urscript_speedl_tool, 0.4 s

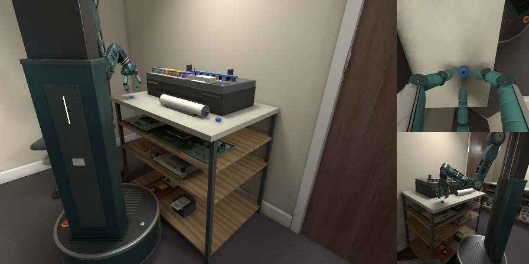R -424 270 1334, 0 100 1, -97 0 -25, 42, tips 0 -29 153, 25 15 152, -25 15 152. Base. Camera 1107, 1 38 92, 100 -2 0

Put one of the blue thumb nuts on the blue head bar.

speedl(in_tool([0.000, 0.003, 0.029, 0.01, 0.02, -0.04]), a=5)
rq_move(182)
set_thumb([0.000, 0.000, 0.000])
set_index([0.000, 0.000, 0.000])
set_middle([0.000, 0.000, 0.000])
set_base([0.000, 0.000, 0.000])
